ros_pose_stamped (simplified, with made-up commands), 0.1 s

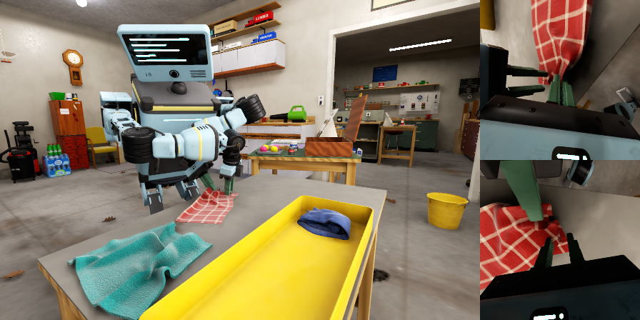R 409 88 23, -27 4 -96, -60 78 20, 27. L 375 31 31, 53 31 -79, -68 -40 -61, 2. Base. Camera 1165 -348 302, -83 54 -18, 55 84 -2
right_pose: {position: {x: 0.4091, y: 0.0879, z: 0.0232}, orientation: {x: 0.328, y: -0.935, z: -0.065, w: 0.121}}
right_gripper: {position: 0.0270}
left_pose: {position: {x: 0.3751, y: 0.0311, z: 0.0313}, orientation: {x: -0.822, y: 0.469, z: -0.161, w: 0.282}}
left_gripper: {position: 0.0024}
base: {forward: 0.0000, left: 0.0000, turn_left: 0.000}

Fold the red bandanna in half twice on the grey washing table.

right_pose: {position: {x: 0.4082, y: 0.0883, z: 0.0192}, orientation: {x: 0.328, y: -0.935, z: -0.065, w: 0.120}}
right_gripper: {position: 0.0202}
left_pose: {position: {x: 0.3751, y: 0.0311, z: 0.0313}, orientation: {x: -0.821, y: 0.469, z: -0.160, w: 0.283}}
left_gripper: {position: 0.0056}
base: {forward: 0.0000, left: 0.0001, turn_left: 0.000}
